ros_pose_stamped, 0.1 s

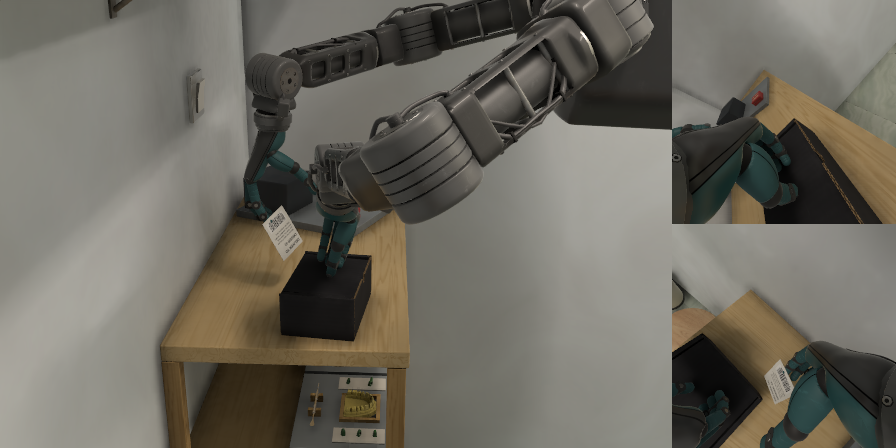R 513 41 1027, -52 -19 -83, 80 22 -55, 84, tips 15 -3 124, 21 96 125, 4 96 126, -13 97 122. L 411 115 952, 22 7 -97, -9 99 5, 26, tips 15 -26 124, 21 -67 125, 4 -67 125, -12 -68 122. Base. Camera 86 1262 1473, 25 -90 -35, -96 -27 -1
right_pose: {position: {x: 0.5125, y: 0.0410, z: 1.0269}, orientation: {x: -0.574, y: -0.767, z: 0.242, w: 0.156}}
right_gripper: {position: 0.0836}
right_thumb: {thumb_x: 0.0148, thumb_y: -0.0027, thumb_z: 0.1244}
right_index: {index_x: 0.0211, index_y: 0.0960, index_z: 0.1254}
right_middle: {middle_x: 0.0039, middle_y: 0.0960, middle_z: 0.1258}
right_ring: {ring_x: -0.0126, ring_y: 0.0966, ring_z: 0.1215}
left_pose: {position: {x: 0.4114, y: 0.1154, z: 0.9521}, orientation: {x: -0.042, y: 0.992, z: 0.032, w: 0.114}}
left_gripper: {position: 0.0258}
left_thumb: {thumb_x: 0.0151, thumb_y: -0.0264, thumb_z: 0.1245}
left_index: {index_x: 0.0212, index_y: -0.0672, index_z: 0.1250}
left_middle: {middle_x: 0.0037, middle_y: -0.0672, middle_z: 0.1249}
left_ring: {ring_x: -0.0120, ring_y: -0.0680, ring_z: 0.1217}
base: {forward: 0.0000, left: 0.0000, turn_left: 0.000}

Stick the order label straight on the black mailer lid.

right_pose: {position: {x: 0.5123, y: 0.0419, z: 1.0271}, orientation: {x: -0.574, y: -0.767, z: 0.242, w: 0.156}}
right_gripper: {position: 0.0831}
right_thumb: {thumb_x: 0.0148, thumb_y: -0.0025, thumb_z: 0.1244}
right_index: {index_x: 0.0211, index_y: 0.0952, index_z: 0.1254}
right_middle: {middle_x: 0.0039, middle_y: 0.0962, middle_z: 0.1258}
right_ring: {ring_x: -0.0125, ring_y: 0.0961, ring_z: 0.1216}
left_pose: {position: {x: 0.4289, y: 0.1181, z: 0.9573}, orientation: {x: -0.043, y: 0.992, z: 0.032, w: 0.114}}
left_gripper: {position: 0.0266}
left_thumb: {thumb_x: 0.0157, thumb_y: -0.0256, thumb_z: 0.1254}
left_index: {index_x: 0.0214, index_y: -0.0679, index_z: 0.1255}
left_middle: {middle_x: 0.0037, middle_y: -0.0670, middle_z: 0.1248}
base: {forward: 0.0000, left: 0.0002, turn_left: 0.000}
